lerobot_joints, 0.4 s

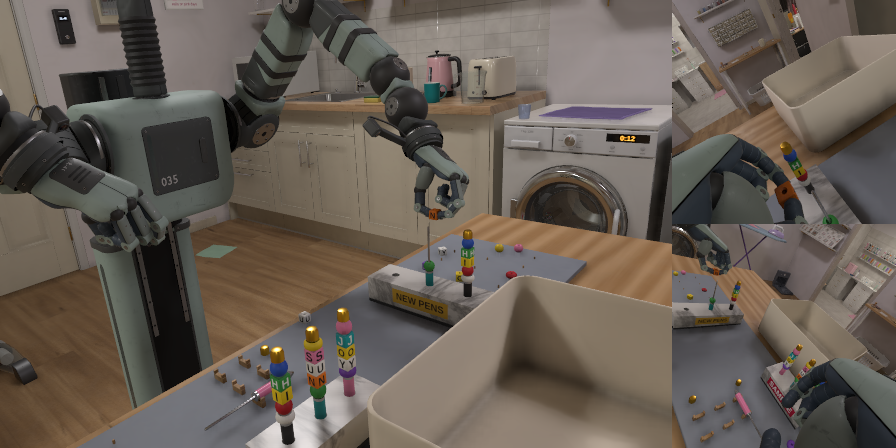R joints 133 70 71 103 65 -28 -62, 470 -274 221, -14 32 -94, 91 42 0, 14, tips 14 21 90, 14 57 92, 5 37 62, -8 34 55. L joints 143 1 -2 99 -20 -3 15, 600 124 154, 4 -41 -91, -100 -1 -4, 4, tips 14 -27 90, 15 -49 92, 5 -38 53, -8 -36 47. Torso joints 643. Base. Camera 1002 -510 410, -66 68 -32, 74 67 -8
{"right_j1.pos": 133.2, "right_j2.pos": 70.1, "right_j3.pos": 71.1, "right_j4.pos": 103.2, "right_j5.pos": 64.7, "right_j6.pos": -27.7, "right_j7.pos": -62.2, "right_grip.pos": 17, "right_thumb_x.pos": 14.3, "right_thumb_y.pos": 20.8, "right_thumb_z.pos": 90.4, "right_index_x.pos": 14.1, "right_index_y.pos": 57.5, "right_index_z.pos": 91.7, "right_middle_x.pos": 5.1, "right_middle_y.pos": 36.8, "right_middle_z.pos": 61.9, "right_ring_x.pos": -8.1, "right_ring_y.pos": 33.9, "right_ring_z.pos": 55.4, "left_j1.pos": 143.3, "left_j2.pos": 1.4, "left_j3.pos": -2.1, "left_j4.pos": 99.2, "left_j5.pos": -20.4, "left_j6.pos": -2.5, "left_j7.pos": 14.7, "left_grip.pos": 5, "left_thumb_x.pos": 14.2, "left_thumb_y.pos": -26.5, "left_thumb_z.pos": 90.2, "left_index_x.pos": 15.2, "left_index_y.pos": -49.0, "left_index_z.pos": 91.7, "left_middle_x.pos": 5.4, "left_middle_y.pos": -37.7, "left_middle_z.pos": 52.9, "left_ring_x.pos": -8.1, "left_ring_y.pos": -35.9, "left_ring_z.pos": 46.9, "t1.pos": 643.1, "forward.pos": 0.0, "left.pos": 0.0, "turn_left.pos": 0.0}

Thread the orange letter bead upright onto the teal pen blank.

{"right_j1.pos": 133.2, "right_j2.pos": 70.2, "right_j3.pos": 71.0, "right_j4.pos": 103.2, "right_j5.pos": 64.7, "right_j6.pos": -27.8, "right_j7.pos": -62.3, "right_grip.pos": 17, "right_thumb_x.pos": 14.7, "right_thumb_y.pos": 21.5, "right_thumb_z.pos": 90.6, "right_index_x.pos": 14.3, "right_index_y.pos": 56.7, "right_index_z.pos": 90.8, "right_middle_x.pos": 5.1, "right_middle_y.pos": 37.1, "right_middle_z.pos": 62.6, "right_ring_x.pos": -8.1, "right_ring_y.pos": 34.1, "right_ring_z.pos": 54.9, "left_j1.pos": 143.1, "left_j2.pos": -0.4, "left_j3.pos": -0.8, "left_j4.pos": 99.3, "left_j5.pos": -18.7, "left_j6.pos": -1.6, "left_j7.pos": 16.8, "left_grip.pos": 0, "left_thumb_x.pos": 15.3, "left_thumb_y.pos": -33.2, "left_thumb_z.pos": 87.9, "left_index_x.pos": 16.1, "left_index_y.pos": -42.2, "left_index_z.pos": 87.9, "left_middle_x.pos": 5.4, "left_middle_y.pos": -37.7, "left_middle_z.pos": 52.8, "left_ring_x.pos": -8.1, "left_ring_y.pos": -35.9, "left_ring_z.pos": 46.8, "t1.pos": 643.1, "forward.pos": 0.0, "left.pos": 0.1, "turn_left.pos": 0.0}
